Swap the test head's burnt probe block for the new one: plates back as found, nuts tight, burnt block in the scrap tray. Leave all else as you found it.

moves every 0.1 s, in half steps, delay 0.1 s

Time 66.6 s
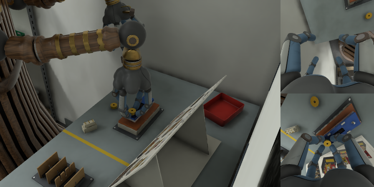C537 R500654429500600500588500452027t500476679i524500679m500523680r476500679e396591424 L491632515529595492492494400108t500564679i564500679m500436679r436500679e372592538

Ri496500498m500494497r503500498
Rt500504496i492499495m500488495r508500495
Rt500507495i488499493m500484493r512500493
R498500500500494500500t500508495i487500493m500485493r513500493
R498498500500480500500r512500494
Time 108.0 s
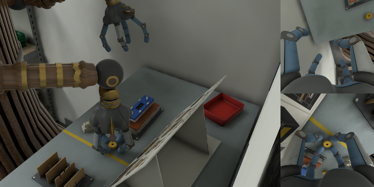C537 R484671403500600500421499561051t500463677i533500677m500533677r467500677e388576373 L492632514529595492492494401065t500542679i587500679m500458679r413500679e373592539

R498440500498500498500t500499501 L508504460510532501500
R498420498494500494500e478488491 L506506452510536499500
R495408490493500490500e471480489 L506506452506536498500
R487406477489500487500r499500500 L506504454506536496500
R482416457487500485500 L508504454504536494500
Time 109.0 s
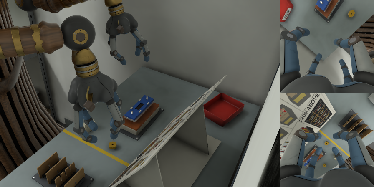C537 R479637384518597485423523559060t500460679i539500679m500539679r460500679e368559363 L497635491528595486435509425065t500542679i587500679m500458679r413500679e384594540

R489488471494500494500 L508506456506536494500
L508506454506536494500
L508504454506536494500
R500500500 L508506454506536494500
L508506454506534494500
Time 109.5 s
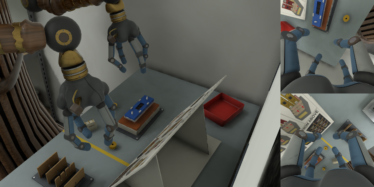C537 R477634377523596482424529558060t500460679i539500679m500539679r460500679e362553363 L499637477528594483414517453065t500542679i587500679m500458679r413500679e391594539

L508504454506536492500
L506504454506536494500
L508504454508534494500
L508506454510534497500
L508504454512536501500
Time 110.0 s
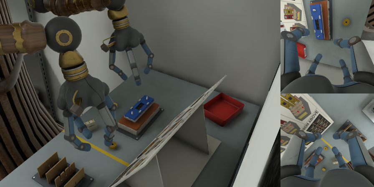C537 R477634376523596482424529558060t500460679i539500679m500539679r460500679e362553363 L502639464527594481404525485065t500542679i587500679m500458679r413500679e400594537

L510504456512536503500
L510504456514534505500
L508504456516532507500
L508502460516532509500
L508502460515532513500
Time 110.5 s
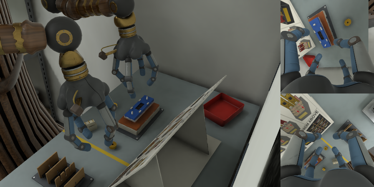C537 R477634376523596481424529558060t500460679i539500679m500539679r460500679e362553363 L505641452519597486405521521065t500542679i587500679m500458679r413500679e417591531

L508502460515530515500
L508502462515528515500
L506502464513528517500
L503500472509522514500
L503498488
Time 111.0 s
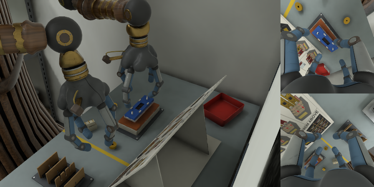C537 R478634376523596481424529558060t500460679i539500679m500539679r460500679e362553363 L507642441503600498413504550065t500542679i587500679m500458679r413500679e437584521

L498498500
hold
hold
R498498502 L498500500500500500500
L498502500
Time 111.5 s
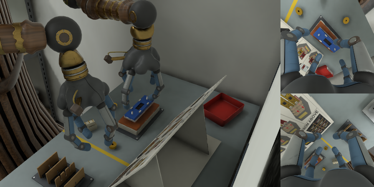C537 R477634377523596481424529558060t500460679i539500679m500539679r460500679e362553363 L507642440500600500415500553065t500542679i587500679m500458679r413500679e441582520

L498518502
L498536504
L496550504
L496552504
L498542504
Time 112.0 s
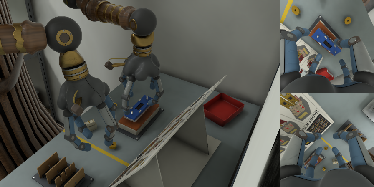C537 R477634376523596482424529558060t500460679i539500679m500539679r460500679e362553363 L507651440499600500415499553065t500542679i587500679m500458679r413500679e440582519

L498528502
L498520502
L498520502
L498518502
L498516502
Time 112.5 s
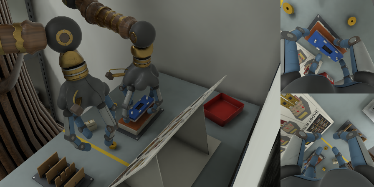C537 R477634376523596482424529558060t500460679i539500679m500539679r460500679e362553363 L507659440500600500415500553065t500542679i587500679m500458679r413500679e440582519

L498510502
hold
hold
hold
Lt500494500i495500500m500506500r505500500
Lt500488500i490500500m500511500r510500500
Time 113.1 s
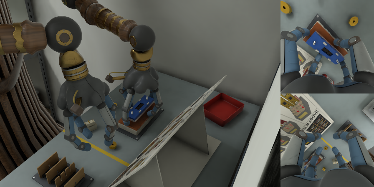C537 R477634376523596482424529558060t500460679i539500679m500539679r460500679e362553363 L507661440500600500415500553065t500542679i587500679m500458679r413500679e439582519

Lt500487500i489500500m500512500r511500500
Lt500488500i489500500m500513500r511500500
Lt500500499i501500500m500506500r504500500
Lt500496497i496500500m500505497r504500500
Lt500491495i489500499m500510493r510500499
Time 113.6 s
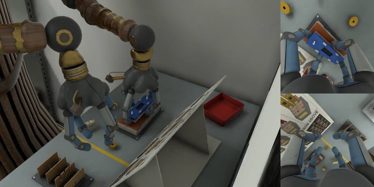C537 R477634376523596482424529558060t500460679i539500679m500539679r460500679e362553363 L507661440500600500415500553045t500532680i579500679m500468681r422500679e439582519

Lt500487495i482500499m500515492r516500499
Lr516500499
Lt500488495
hold
Li484501499
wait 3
L498496500
hold
hold
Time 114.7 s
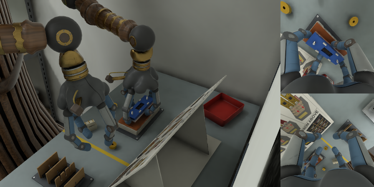C537 R477634376523596482424529558060t500460679i539500679m500539679r460500679e362553363 L507661440500600500415500553043t500531679i578500679m500469679r423500679e439582519

L500488500
L500480500
L500476500
L500474500
L500472500
L500472500
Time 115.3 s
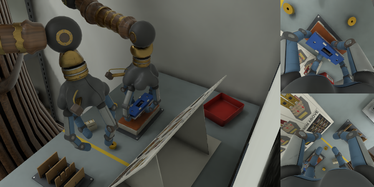C537 R477634377523596482424529558060t500460679i539500679m500539679r460500679e362553363 L507657440500600500415500553043t500531679i578500679m500469679r423500679e439582519

L500472502
L500472504
L497476510
L495478518
L497480528
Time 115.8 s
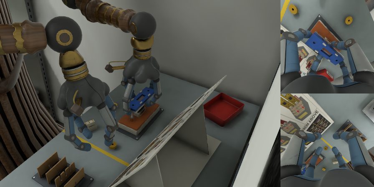C537 R478634376523596482424529558060t500460679i539500679m500539679r460500679e362553363 L507651441500600500415500553043t500531679i578500679m500469679r423500679e439583520

L498486538
L499492550
R500500506 L499496558
R509502524504506498500 L499496568t500489495r516502499
R520504547508514496500 L496496574
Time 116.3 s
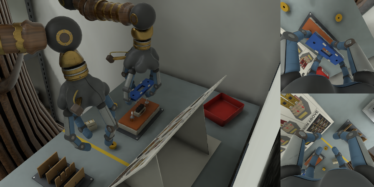C537 R478634377523596482424529558060t500460679i539500679m500539679r460500679e362554363 L507648452500600499415500553043t500531679i578500679m500469679r423500679e434586526

R530508572512520495500 L498498578
R538512588514524491500 L498498578
R541514596519526489500 L498498578
R541512596521528489500 L498496576
R543512598520528491500 L498496574
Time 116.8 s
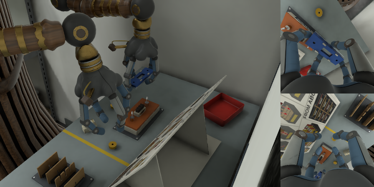C537 R487637397526596489439525575060t500460679i539500679m500539679r460500679e369567375 L507648473500600499415500553043t500531679i578500679m500469679r423500679e423590534

R543512598520528495500 L498498574
R543512596518526501500 L499498566
R545512596518526505500 L499498558
R543512594515528511500 L500496548
R540510588513526517500 L498498538
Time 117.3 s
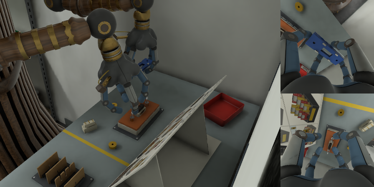C537 R499641423527596499462511592060t500460679i539500679m500539679r460500679e382581392 L508647491500600499415500553043t500531679i578500679m500469679r423500679e415592538

R531506570509520516500 L498498530
R522504549505512514500 L497498522
R509502524502506508500 L495496512
L496496504502500500500
hold
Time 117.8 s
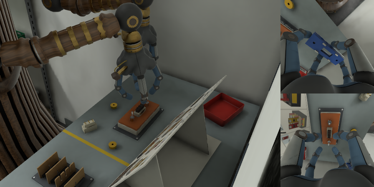C537 R507644440514599502477501597060t500460679i539500679m500539679r460500679e399590405 L507647498500600500415500553043t500531679i578500679m500469679r423500679e412593538

R498498500 L498498500i484502499r516500499
hold
hold
hold
R498498502 L498500502
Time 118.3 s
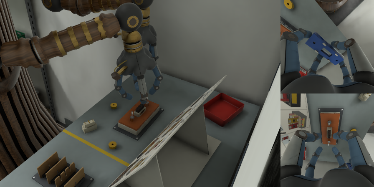C537 R507643440514599503477501597060t500460679i539500679m500539679r460500679e399590405 L507647498500600500415499553043t500531679i578500679m500469679r423500679e413593538

hold
hold
R498500502
hold
R498510502500500504500 Lr516502499
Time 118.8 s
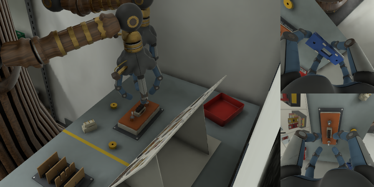C537 R507644440514599503477501597060t500460679i539500679m500539679r460500679e399590405 L507648498500600500415499553043t500531679i578500679m500469679r423500679e413593538

R498528502499500512500
R500544502497502516500
R502548504495502518500
R498542504497500516500
R498530502
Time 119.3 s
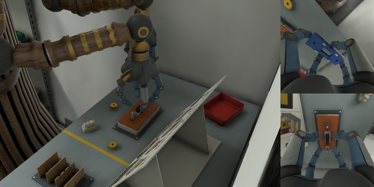C537 R507654440502600501478500598060t500460679i539500679m500539679r460500679e405592409 L508648498500600501415499553043t500531679i578500679m500469679r423500679e413593538

R498522500
R496518500
R496518502
R498520502
R500516502
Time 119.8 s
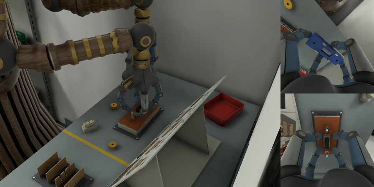C537 R507660440500600501478499597060t500460679i539500679m500539679r460500679e407592410 L507648498500600500415499553043t500531679i578500679m500469679r423500679e413593538

hold
hold
hold
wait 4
R496498500
hold
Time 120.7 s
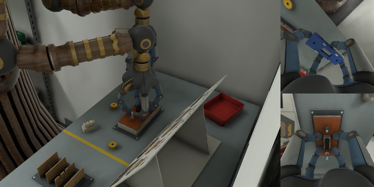C537 R507662440500600501478499597060t500460679i539500679m500539679r460500679e407592410 L507648498500600500415499553043t500531679i578500679m500469679r423500679e413593538

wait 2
Rt500505500i495500500m500495500r505500500
Rt500511500i489500500m500489500r511500500
Rt500512500i488500500m500488500r512500500
Rt500512500i488500500m500488500r512500500
Rt500507500i488500500m500487500r512500500
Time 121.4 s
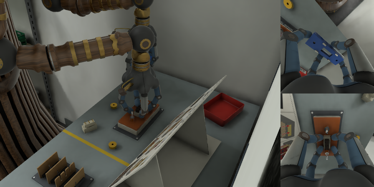C537 R507662440500600501478499597042t500470679i531500679m500531679r469500679e407592410 L507648498500600500415499553043t500531679i578500679m500469679r423500679e413593538

Rt500502498i497500498m500497498r503500498
R498500502t500506496i493499495m499492495r507501495
Rt500510494i488498492m498488491r512502492
R498490502t500508496i491497495m498491495r508502495 Li484501499r516503499
R498474502
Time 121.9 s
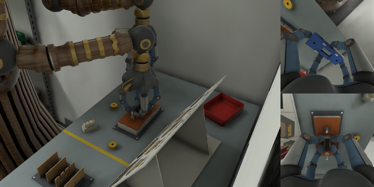C537 R507662440500600501478500597034t500473679i526501678m501526678r474498678e407592410 L507648498500600500415499553043t500531679i578500679m500469679r423500679e413593538

R498460502m497492496r507503497
R498452502i492496496
R500448502500506496500
R504446504503518490500i491495496m497491496r509503496
R514450509505528484500t500509496i489495495m497489495r510503495
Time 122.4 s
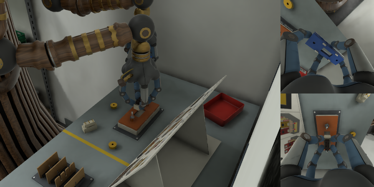C537 R507650440503600501481500598034t500473678i526502678m501526678r473499678e405592410 L507648498500600500415499553043t500531679i578500679m500469679r423501679e413593538

R527458515505530482500t500510495i488495494m496488494r512504494
R539468520507532482500
R549480524509532482500i488494494r511504495
R551488527511532485500
R553494527511532487500 Li484502499r516501499
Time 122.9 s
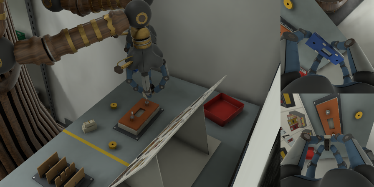C537 R516642444518598504508495600033t500473678i526502678m501526678r474499678e406592412 L507648498500600500415499553043t500531679i578500679m500469679r423501679e413593538

R555496527511534489500
R555496529512534491500
R557498529512534493500i488493494m495488495r511505495
R559498529512534495500
R561498527514534497500
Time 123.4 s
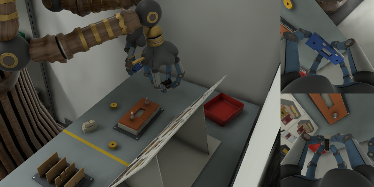C537 R533641452528596507538482591033t500473678i526501678m501526678r474499678e414594418 L507648498500600500415499553043t500531679i578500679m500469679r423500679e413593538

R561498523512534499500i488492494m495488494
R563498517512534499500
R565498513512534499500
R566498507512534501500
R566496503512536501500
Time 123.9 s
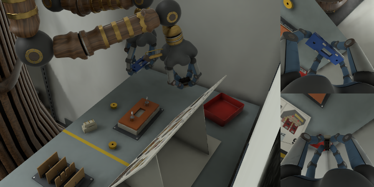C537 R551641458532594508565472571033t500473678i526501678m501526678r474499678e429594426 L507648499500600500415499553043t500531679i578500679m500469679r423500679e413593538

R566496499510536501500i488491494m494488494r511506495
R566498495510534503500
R567498491510534504500
R565498487508534506500
R563500487506534508500
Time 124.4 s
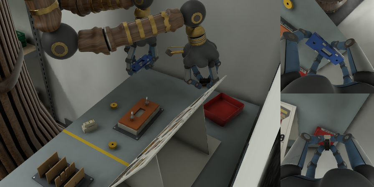C537 R570641457531595507585469542033t500473678i526501678m501526678r474499678e446591434 L507648499500600500415499553043t500531679i578500679m500469679r423500679e413593538

R563504487505534510500
R561514487505534512500m493488494 Li484503499r516500499
R555524489505536512500
R540532494505532510500
R520534497504526508500
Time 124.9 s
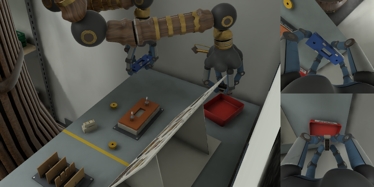C537 R587646453522597504597478509033t500473678i526501678m501526678r474499678e468583441 L508648499500600500415499553043t500531679i578501679m500469679r423500679e412593538

R506526498502518506500
R498510500 Lm500514494r516502499
hold
hold
Rt501510495m492488494r511507495
